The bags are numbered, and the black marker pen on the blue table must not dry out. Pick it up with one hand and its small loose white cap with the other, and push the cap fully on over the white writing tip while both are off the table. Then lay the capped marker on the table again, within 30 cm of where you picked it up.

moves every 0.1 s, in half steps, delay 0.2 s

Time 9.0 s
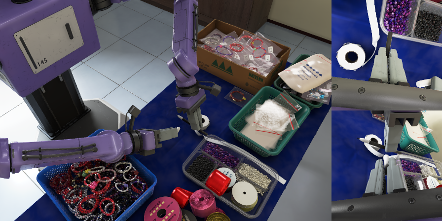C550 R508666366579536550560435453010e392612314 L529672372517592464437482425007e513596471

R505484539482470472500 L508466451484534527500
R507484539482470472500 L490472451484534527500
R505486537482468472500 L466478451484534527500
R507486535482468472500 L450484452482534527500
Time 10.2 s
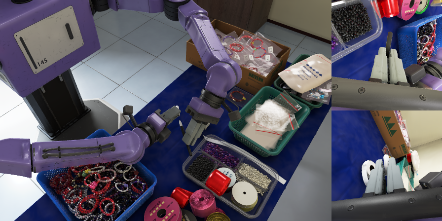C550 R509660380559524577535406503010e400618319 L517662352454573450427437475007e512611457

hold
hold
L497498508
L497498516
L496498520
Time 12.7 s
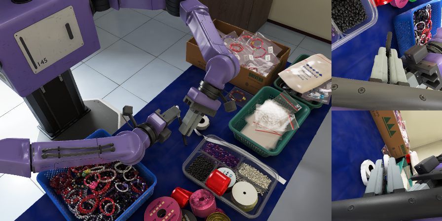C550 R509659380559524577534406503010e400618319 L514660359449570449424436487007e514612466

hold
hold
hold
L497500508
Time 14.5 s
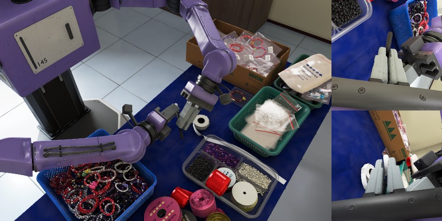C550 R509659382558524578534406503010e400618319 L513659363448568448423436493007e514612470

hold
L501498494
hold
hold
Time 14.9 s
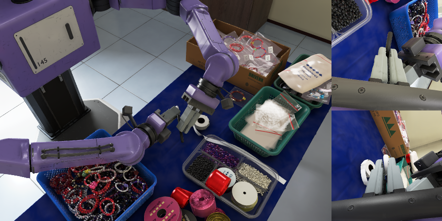C550 R509659379560524577534406503010e400617319 L513659361447568449424436493007e514612467

hold
R500500504500498500512
hold
hold
hold
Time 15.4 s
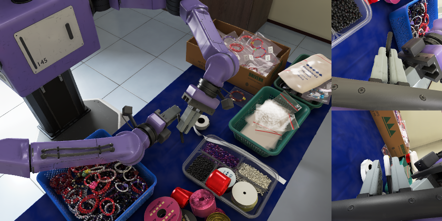C550 R509659380559524577534406504022e400617319 L513659360448568449424436493007e514612467

R495496492500500500504
R484488479
R471480463498502502504 L498506504500500496500
R460478454492504505500 L495518508501500486500
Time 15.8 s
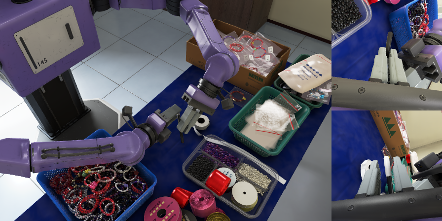C550 R509659378559524577534406504026e399617318 L513659360447568449424436493007e514612467

R457482458483506513500 L493534511502500474500
R459488464472506518500 L491548515503498462500
R462492471466508523505 L488558519504498456500
R462494471464510525500 L488560521504500454500
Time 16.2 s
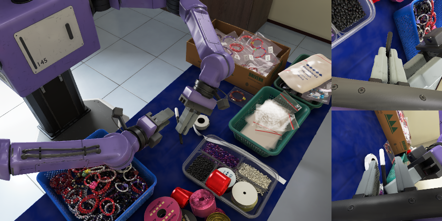C550 R502655371560534573540409510030e392607314 L512664362456575450416446492007e514611470

R462494471464512525503 L488560521506500454500
R460494471464510525500 L488558521506500452500
R460496471462510525503 L488558519506500452500
R461494469462510525500 L492554519504500452500
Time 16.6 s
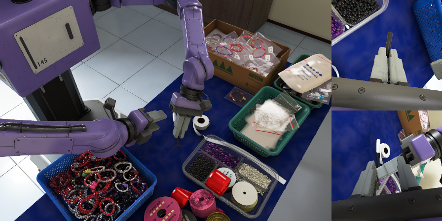C550 R495654366557556559553419525038e390587317 L510674365479585452405471490007e514608473

R461494469462510525503 L493548515504500458500
R461492469464510525500 L495538514503500468500
R462494471466510523500 L493532509502500480500
R470494475472508520500 L496528506
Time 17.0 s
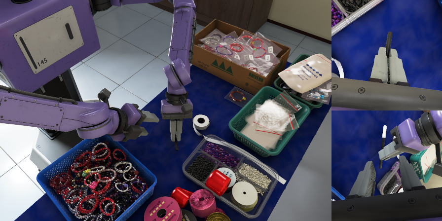C550 R488653361551575542566435538044e390568328 L508683368501589454401496490007e514604472

R477496484481506514500 L498524504
R489498491 L500520502
L500512500
hold
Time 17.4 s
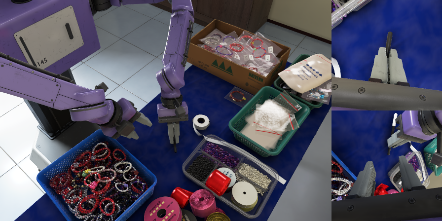C550 R484652358545585529573447543044e390558338 L508687369505589454400500490007e514605471

hold
L500500500
hold
hold
L500500500500500500515
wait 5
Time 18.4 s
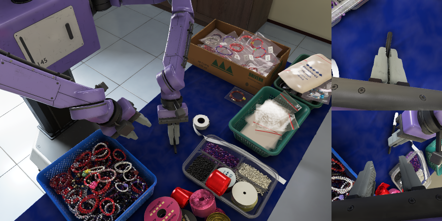C550 R484652358545585529573447543044e391558338 L508688369505589454400500490007e514606471

hold
hold
L500486500500500500505
L500462502
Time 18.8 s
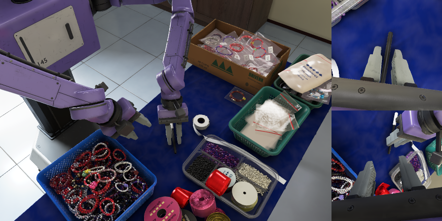C550 R484652358545585529573447543044e391558338 L508688369505589454400500490022e514606471

L503432510500500500509
L508410525
L513398537502500500509
L516394544
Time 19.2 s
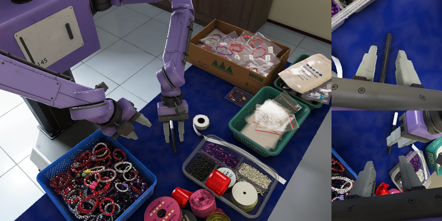C550 R484653357545585529573447543044e390558338 L508681370505589454400500490036e514601474

L513410537
L508444523
L503478510
hold
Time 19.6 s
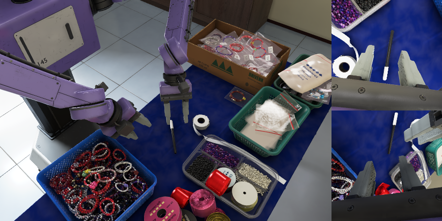C550 R484652358545585529573447543044e390558338 L511664377505589454400500490045e513595483

hold
hold
hold
hold
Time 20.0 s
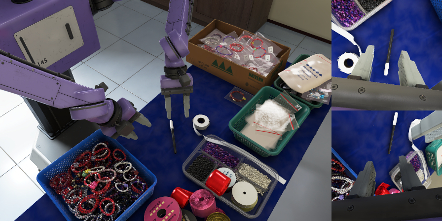C550 R484652357545585529573447543044e390558338 L511663377505589455400500490045e513595484

hold
hold
hold
hold
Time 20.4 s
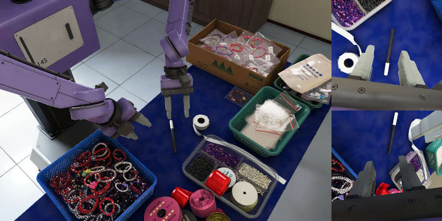C550 R484652357545585529573447543044e390558338 L511663377505589455400500490045e513595484

hold
hold
hold
hold
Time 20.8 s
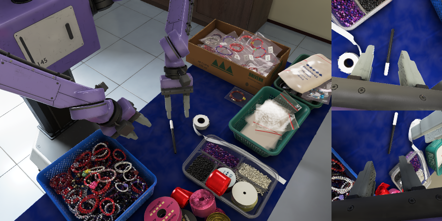C550 R484652357545585529573447543044e390558338 L511663377505589455400500490045e513595484

done
